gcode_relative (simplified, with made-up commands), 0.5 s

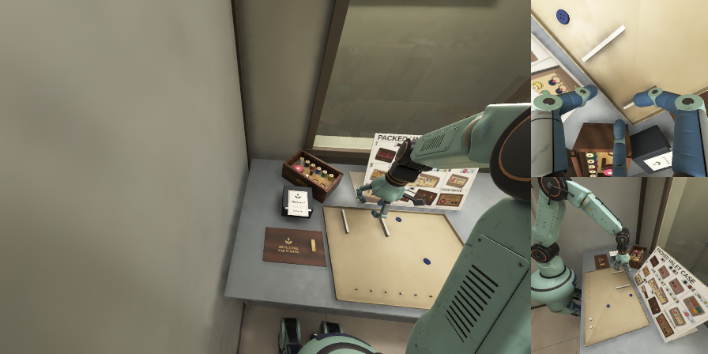R 435 -141 105, 0 3 -100, -43 90 3, 53, tips 0 -43 145, 26 15 133, -26 15 134. Base. Camera 51 217 665, 66 6 -75, 9 -100 0

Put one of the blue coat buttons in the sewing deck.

G91 G1 X-68.2 Y-86.9 Z-11.3 A-0.4 B0.0 C-10.4 S31.3
M100 (thumb) 0.0 13.8 -7.2
M100 (index) -1.2 -1.0 0.2
M100 (middle) 2.3 -0.8 0.3
